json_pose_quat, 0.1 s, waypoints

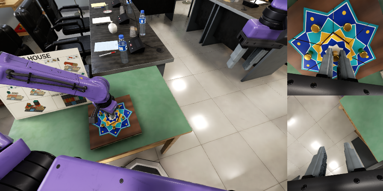R 480 -246 331, 0 0 -100, 0 100 0, 40. L 346 220 53, 0 0 -100, 24 97 0, 15. Base. Camera 122 13 573, 58 10 -81, 18 -98 0
{"right": {"position": [0.480, -0.246, 0.331], "rotation": [0.001, 0.001, -1.000, -0.001], "gripper": 0.040}, "left": {"position": [0.346, 0.220, 0.053], "rotation": [0.001, 0.123, 0.992, 0.000], "gripper": 0.015}, "base": [0.000, 0.000, 0.000]}

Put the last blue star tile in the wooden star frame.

{"right": {"rotation": [0.000, 0.000, -1.000, 0.000]}, "left": {"position": [0.346, 0.220, 0.045], "gripper": 0.000}, "base": [0.001, 0.000, -0.001]}
